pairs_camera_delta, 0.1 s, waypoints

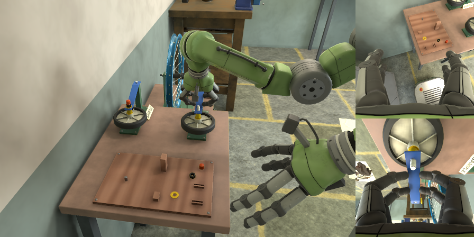R 75 -60 922, 9 52 85, -99 -8 15, 18, tips 18 -18 131, 18 16 131, -18 16 131, -18 -18 131. L 141 120 490, -65 43 63, 44 -47 77, 126, tips 18 74 147, 18 -74 147, -18 -74 147, -18 74 147. Base. Camera 1333, -1 -83 -56

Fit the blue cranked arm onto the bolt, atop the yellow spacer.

R: position x=+0 y=+6 z=+4 rotation rx=+0.0 ry=-0.3 rz=-0.3 grip=-14 thumb thumb_x=+0 thumb_y=+9 thumb_z=-5 index index_x=+0 index_y=-16 index_z=-9 middle middle_x=+0 middle_y=-17 middle_z=-10 ring ring_x=+0 ring_y=+19 ring_z=-12 | L: position x=+0 y=+0 z=+0 | base forward=+0 left=+0 turn_left=+0.0
